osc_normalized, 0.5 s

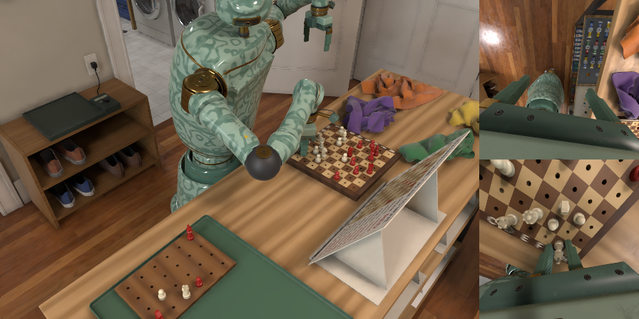R 419 -94 816, 0 0 -100, 50 -86 0, 24. L 263 428 946, 0 0 -100, 89 -46 1, 110. Base. Camera 742 -1084 1630, -38 67 -64, 88 47 -3

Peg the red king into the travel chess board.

[0.048, -0.186, 0.346, -0.007, 0.009, 0.001, 0.56, 0.000, 0.000, 0.000, 0.000, 0.000, 0.000, -1.00, 0.000, 0.000, 0.000]
